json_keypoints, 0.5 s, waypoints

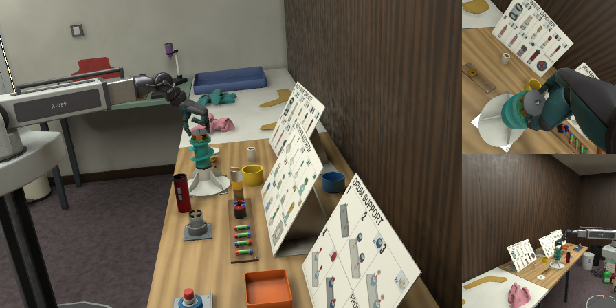R 522 462 986, -1 0 -100, 86 50 -1, 29, tips 15 11 122, 15 79 123, 7 32 70, -8 28 65, -17 31 57. Base. Camera 1253 -1065 1555, -35 86 -37, 94 33 -10
{"arm": {"points": [523.1, 461.9, 1106.3, 500.3, 449.6, 986.6, 542.7, 474.3, 986.1], "thumb": [15.3, 11.4, 122.4], "index": [14.7, 78.9, 122.9], "middle": [6.9, 32.1, 70.2], "ring": [-8.1, 28.3, 64.7], "little": [-17.0, 31.0, 56.9]}, "base": [0.0, 0.0, 0.000]}

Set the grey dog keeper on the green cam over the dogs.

{"arm": {"points": [523.2, 462.1, 1105.8, 497.7, 448.1, 986.1, 545.7, 476.1, 985.5], "thumb": [15.1, 5.9, 122.5], "index": [14.7, 83.9, 122.9], "middle": [6.9, 32.1, 70.8], "ring": [-7.7, 28.3, 64.8], "little": [-16.5, 30.9, 57.3]}}
